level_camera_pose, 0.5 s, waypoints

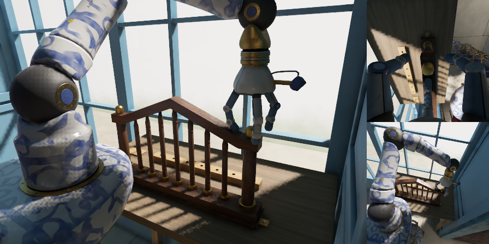R 150 221 539, 1 100 0, -91 1 -42, 74, tips 0 -49 147, 41 24 147, -33 20 145. Base. Camera 473, -1 34 94, 100 4 0
R538555385501600500409501458074t500500500i500500500m500500500 B500500500

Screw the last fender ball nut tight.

R537556385501600500409501458122t500489500i511506500m458523494
